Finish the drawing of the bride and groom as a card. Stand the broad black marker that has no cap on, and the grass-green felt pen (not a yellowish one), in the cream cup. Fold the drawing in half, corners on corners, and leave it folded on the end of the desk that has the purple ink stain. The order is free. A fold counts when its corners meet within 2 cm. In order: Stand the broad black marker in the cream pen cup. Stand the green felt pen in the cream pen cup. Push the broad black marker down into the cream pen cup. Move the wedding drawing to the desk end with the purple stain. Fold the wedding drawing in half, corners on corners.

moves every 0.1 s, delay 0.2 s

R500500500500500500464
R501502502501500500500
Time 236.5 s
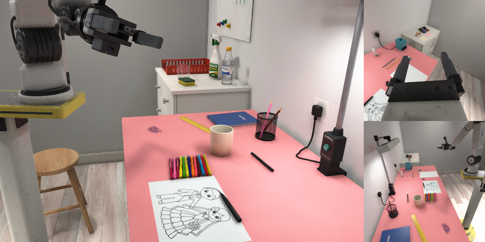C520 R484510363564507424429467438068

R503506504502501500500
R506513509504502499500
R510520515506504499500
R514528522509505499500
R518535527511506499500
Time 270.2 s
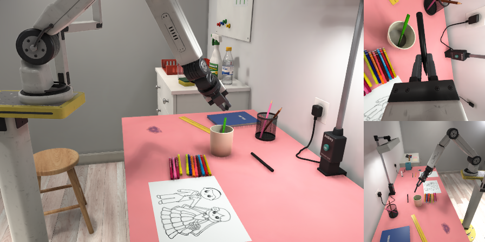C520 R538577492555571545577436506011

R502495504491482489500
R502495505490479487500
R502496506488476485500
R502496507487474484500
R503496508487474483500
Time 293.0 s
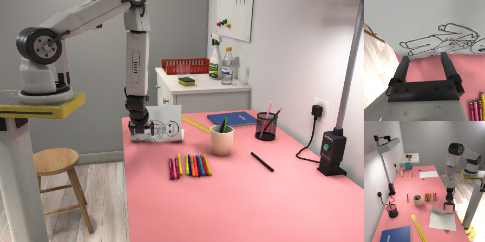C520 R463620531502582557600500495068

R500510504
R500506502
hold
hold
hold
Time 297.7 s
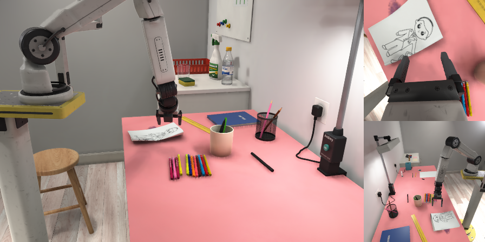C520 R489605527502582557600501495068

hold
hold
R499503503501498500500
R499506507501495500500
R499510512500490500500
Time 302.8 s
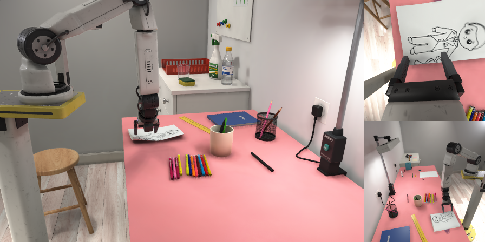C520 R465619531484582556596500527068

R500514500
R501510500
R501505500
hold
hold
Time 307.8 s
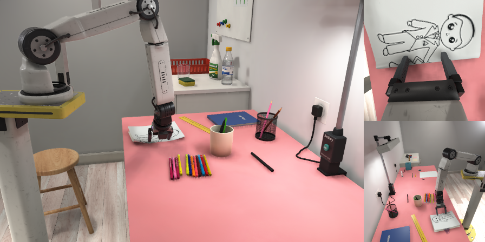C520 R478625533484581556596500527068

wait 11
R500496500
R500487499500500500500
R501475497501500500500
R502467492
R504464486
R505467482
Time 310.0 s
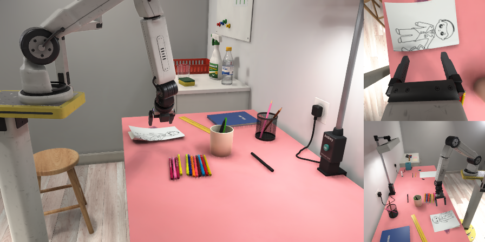C520 R480604525484581556596500527068

R501498499
hold
hold
R500500500
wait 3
R496503502
R491506504
R483512508
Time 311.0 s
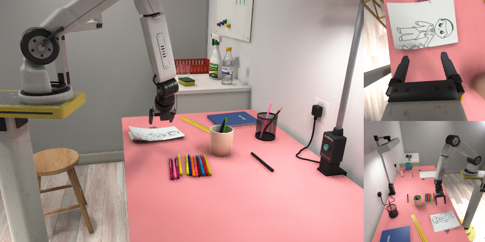C520 R481602524484581556596500527068

R476516511499500500500
R473519513
R474519513
R480519508
R488520503
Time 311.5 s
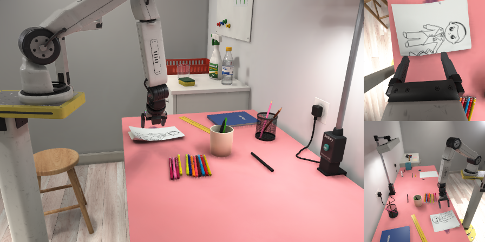C520 R470610529484582555596500527068

R496521499
R500520498
R502518497
R501516497
R501513498
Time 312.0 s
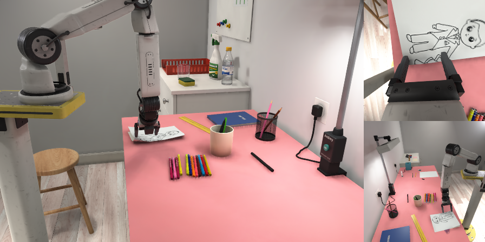C520 R466621530484582555596500527068

R501510498
R501505499
hold
hold
hold
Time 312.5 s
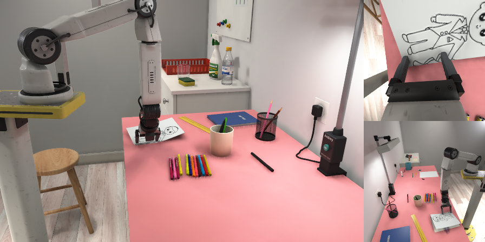C520 R466625529484581556596500527068

hold
hold
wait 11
R500496500
R500487499500500500500
R501475497
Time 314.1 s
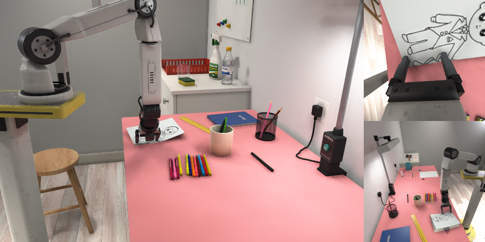C520 R466625529484581556596500527068

R502467492
R504464486
R506467482
R505475484
R503482488
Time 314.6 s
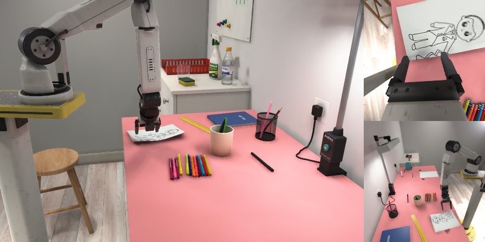C520 R467612526484581556596500527068

R502489492
R502493495
R501497498
R501498499
hold
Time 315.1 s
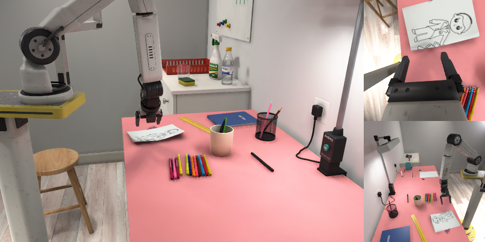C520 R469603520484581556596500527068

hold
hold
hold
hold
hold
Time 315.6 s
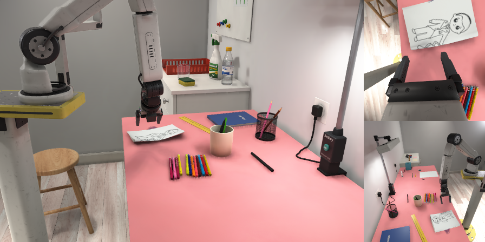C520 R469602520484581556596500527068

hold
hold
hold
hold
hold
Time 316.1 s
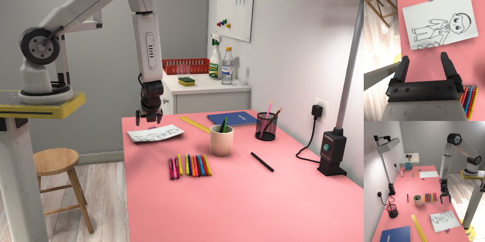C520 R469602520484581556596500527068

done
